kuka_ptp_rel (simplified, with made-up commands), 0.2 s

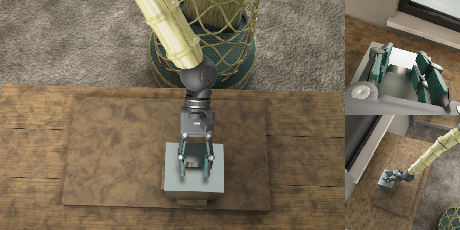R joints 135 -2 41 103 51 36 119, 829 187 211, 79 24 -56, 30 -95 1, 47. Torso joints 521. Camera 1066 220 1162, -34 -13 -93, -33 94 -1

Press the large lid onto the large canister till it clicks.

PTP_REL {A1 -0.47, A2 0.06, A3 0.06, A4 0.05, A5 -0.60, A6 0.36, A7 0.32}
GRIP(34.4)
